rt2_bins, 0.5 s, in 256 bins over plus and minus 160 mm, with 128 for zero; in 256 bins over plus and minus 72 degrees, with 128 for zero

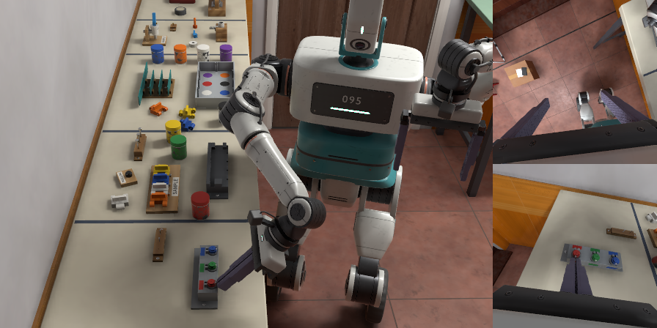R 628 -203 42, 19 -61 -77, -95 -30 0, 2. L 397 190 264, 0 0 -100, 0 -100 0, 128. Base. Camera 1429 26 1008, -77 -18 -61, -24 97 2

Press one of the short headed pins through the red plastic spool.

0 128 129 128 128 128 128 222 128 128 128 128 128 128 0 128 128 128
